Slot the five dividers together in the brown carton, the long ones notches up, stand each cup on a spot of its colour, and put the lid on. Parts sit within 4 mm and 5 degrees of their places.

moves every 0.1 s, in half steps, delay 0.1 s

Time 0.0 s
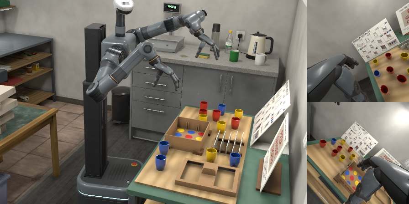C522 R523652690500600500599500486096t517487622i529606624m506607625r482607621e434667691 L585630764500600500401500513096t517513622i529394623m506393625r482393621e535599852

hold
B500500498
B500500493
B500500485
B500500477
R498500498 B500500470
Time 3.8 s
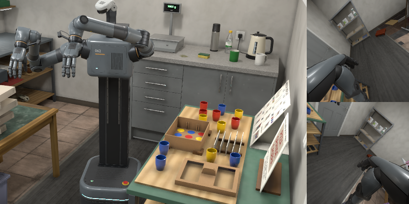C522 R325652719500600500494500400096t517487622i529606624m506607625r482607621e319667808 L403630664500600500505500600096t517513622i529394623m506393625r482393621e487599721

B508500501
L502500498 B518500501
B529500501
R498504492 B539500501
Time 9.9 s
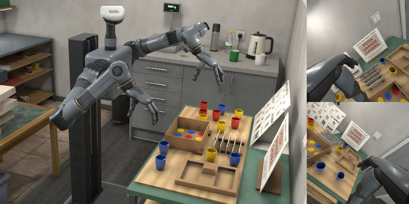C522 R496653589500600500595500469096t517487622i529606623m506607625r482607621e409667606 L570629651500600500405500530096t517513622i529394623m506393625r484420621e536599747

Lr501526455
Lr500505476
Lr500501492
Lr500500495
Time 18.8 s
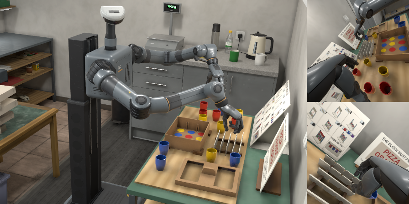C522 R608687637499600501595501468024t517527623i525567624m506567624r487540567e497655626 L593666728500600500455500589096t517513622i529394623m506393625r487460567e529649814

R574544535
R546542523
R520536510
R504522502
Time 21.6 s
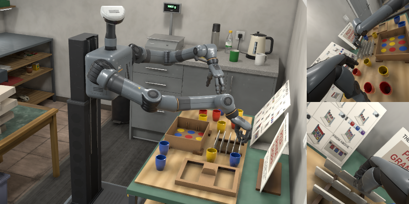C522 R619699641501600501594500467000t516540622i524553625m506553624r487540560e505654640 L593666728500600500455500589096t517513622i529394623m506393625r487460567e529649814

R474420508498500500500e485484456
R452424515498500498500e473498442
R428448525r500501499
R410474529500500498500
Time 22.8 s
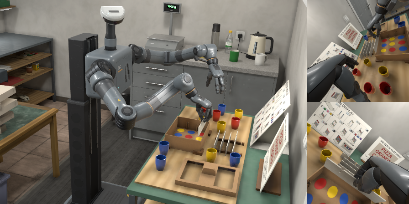C522 R567683658507600498594493467000t516540622i524553625m506553624r487542557e475666611 L593666728500600500455500590096t517513622i529394623m506393625r487460567e529649814

R406504533e456518485
R416506529500500500500
R440510521
R464514514
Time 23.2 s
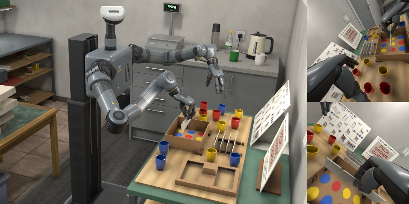C522 R550684664509600497594491467000t516540622i524553625m506553624r487542557e466670609 L593666728500600500455500590096t517513622i529394623m506393625r487460567e529649814

R482512506
hold
hold
hold
R504502498500498506500
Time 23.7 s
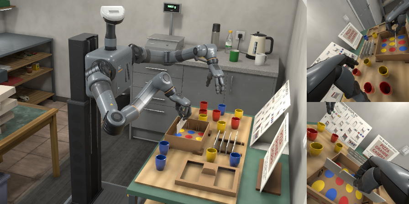C522 R548685664508600497594492467000t516540622i524553625m506553624r487542557e465671608 L593666728500600500455500589096t517513622i529394623m506393625r487460567e529649814

R508506498502496512500
R506510500500498510500
R504512504
R502510504498500502500
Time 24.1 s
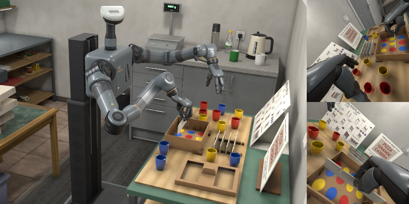C522 R549687664502600498595498468000t516540622i524553625m506553624r487542557e467671609 L593666728500600500455500589096t517513622i529394623m506393625r487460567e529649814

R500506502500500500500t507532483i498480490r500501500
R498506500504500498500
R498508498506500498500
R498512496506500498500
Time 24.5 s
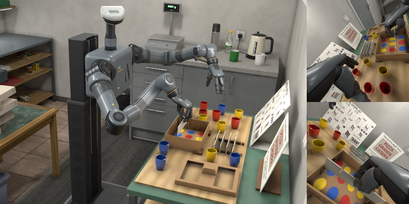C522 R549688665502600499595498468000t517540623i524553625m506553623r486543557e466672609 L593666728500600500455500589096t517513622i529394623m506393625r487460567e529649814

R498518496504500498500
R500526498
R500532500
R500538500
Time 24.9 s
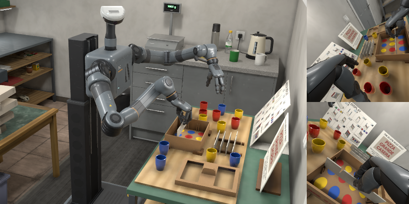C522 R549693664503600501595498468000t517540623i524553625m506553623r486543557e463673609 L593666728500600500455500589096t517513622i529394623m506393625r487460567e529649814

R500540500
R500538500
R500534500
R500524500e494500498
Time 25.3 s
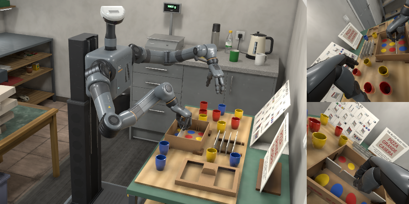C522 R549701664503600501595498468000t517540623i524553625m506553623r486543557e460676610 L593666728500600500455500589096t517513622i529394623m506393625r487460567e529649814

R500516500
hold
hold
hold
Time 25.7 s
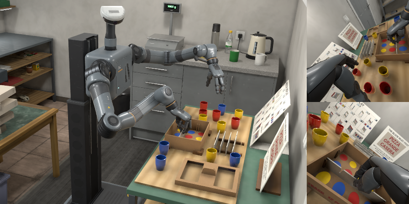C522 R549704664503600501595497468000t517540623i524553625m506553623r486543557e459675609 L593666728500600500455500589096t517513622i529394623m506393625r487460567e529649814

Rt505525489i499485493m500490494
R500500500t502509497i500495498m500496498
Rt500499500i500501500m500501500
Rt500499500i500501500m500501500
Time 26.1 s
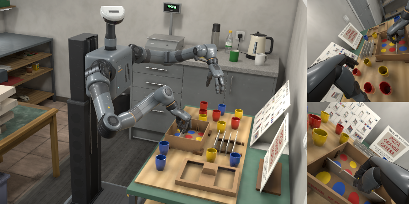C522 R549704664503600501595497468000t517539623i524553625m506553624r486543557e459675609 L593666728500600500455500589096t517513622i529394623m506393625r487460567e529649814

Rt500499500i500502500m500502500
R500498500t500498500i500502500m500502500
R500486500t500495500i501508500m500506500r500499501
R500472498t500487500i501513500m500511501r500499505
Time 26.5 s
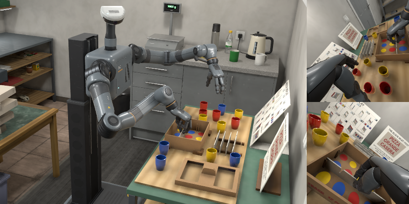C522 R549704664503600501595498468003t517536623i524556625m506556624r486543557e460675609 L593666728500600500455500589096t517513622i529394623m506393625r487460567e529649814

R510454496t500491501i501511500
R524442492i501506500r500499505
R552450483t500499500m500503500r500499505
R580468473500500502500
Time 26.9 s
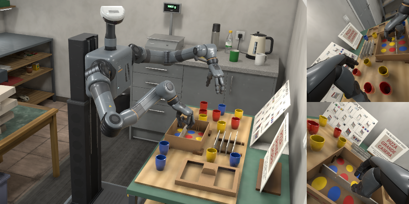C522 R552693663503600501595497468023t517527624i525567625m506566625r487541562e466672610 L593666728500600500455500589096t517513622i529394623m506393625r487460567e529649814

R594486469r500499503
R596496469e554474517
R596498467498502500500r500500501
R596498467r500500501
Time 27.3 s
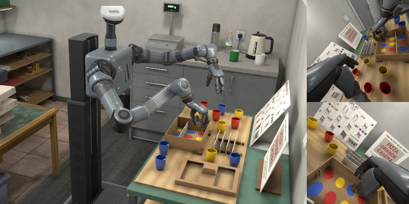C522 R572690656501600501595499468024t517527623i525567625m506567625r487540566e478667613 L593666728500600500455500589096t517513622i529394623m506393625r487460567e529649814

R596500467
R596500467
R598502467
R596504467498500500500
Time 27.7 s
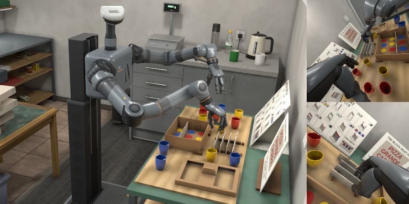C522 R593690649501600501595500467024t517527623i525567625m506567625r487540567e490662621 L593666728500600500455500589096t517513622i529394623m506393625r487460567e529649814

R588512471
R574522475
R546530483
R518530492
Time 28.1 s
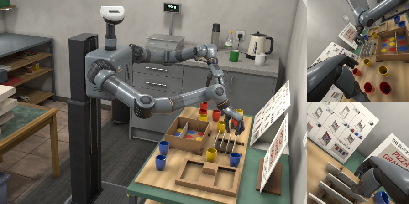C522 R610693643500600501595501468024t517527623i525567625m506567625r487540567e500657631 L593666729500600500455500589096t517513622i529394623m506393625r487460567e529649814

R502522498
hold
hold
hold
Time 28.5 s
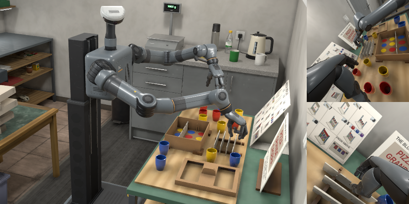C522 R611697643500600501595500467024t517527623i525567625m506567625r487540567e499658632 L593666728500600500455500589096t517513622i529394623m506393625r487460567e529649814

R500510498500502500500t500504500i499495500m500495500
R500520498
R498528500i499494500m500495500
R500530500t500503500i499494500m500495500e498504500
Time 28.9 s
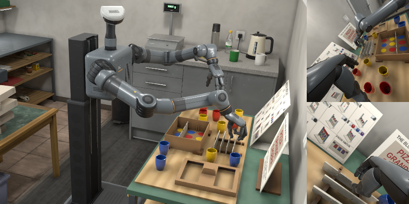C522 R611700642500600501594500467016t517530623i525563625m506563625r487540567e499659632 L593666728500600500455500589096t517513622i529394623m506393625r487460567e529649814

R500524500t500503500i499494500m500495500
R500514500i499494500m500495500
Rt500503501i499494500m500495500
Rt500503501i499494500m500495500
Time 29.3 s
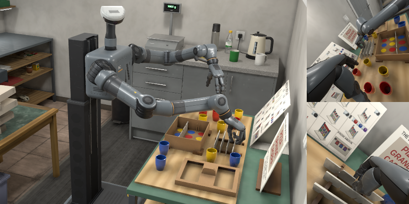C522 R612704643500600501594500467007t517533623i524556625m506557625r487540567e499660633 L593666728500600500455500589096t517513622i529394623m506393625r487460567e529649814

Rt500504500m500495500
Rt500506500i500497499m500496500
Rt500507500
Rt501508498i499494498m500496498
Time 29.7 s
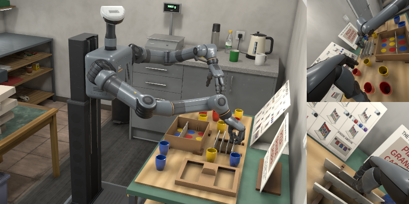C522 R612704643501600501594500467000t517536624i524553625m506553625r487540567e499660633 L593666728500600500455500589096t517513622i529394623m506393625r487460567e529649814

Rt503521491i499486495m500490494r500500497
Rt505533483i498479491m500484490
Rt505535481i498478490m500482489r500500497
R498498500t505536481i498478490r500500497
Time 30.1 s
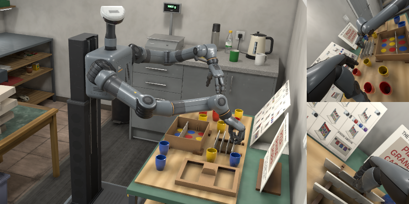C522 R612704643501600501594500467000t517538624i524551625m506552624r487540565e499660633 L593666728500600500455500589096t517513622i529394623m506393625r487460567e529649814

R498488500r500500497
R500472500r500500497
R498446500r500500497
R492428502
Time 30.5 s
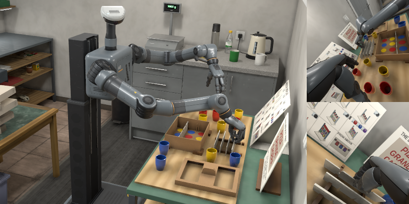C522 R612700643500600501594500467000t516538624i524551625m506551624r487540561e499658632 L593666728500600500455500589096t517513622i529394623m506393625r487460567e529649814

R474420508498500500500r500501497
R452424515
R428448523498500498500
R410474529500500496500r500501499e447524447
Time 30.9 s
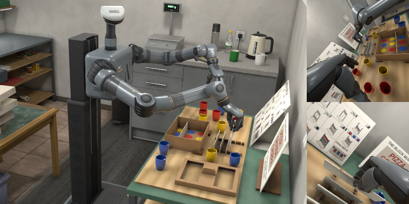C522 R605684645502600500594498467000t516538624i524551625m506551624r487541558e495657624 L593666729500600500455500589096t517513622i529394623m506393625r487460567e529649814

R400492533500500496500e443526449
R398498533498500498500
R398502535498500498500
R402502535500500498500
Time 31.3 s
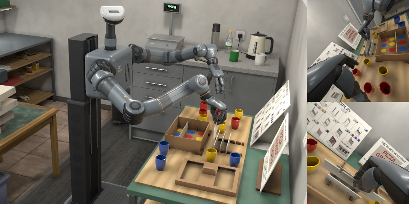C522 R586682651505600498594495467000t516538624i524551625m506551624r487542557e485662616 L593666728500600500455500590096t517513622i529394623m506393625r487460567e529649814

R406504533500500498500
R414506529
R436512521500500500500
R464514514500500500500
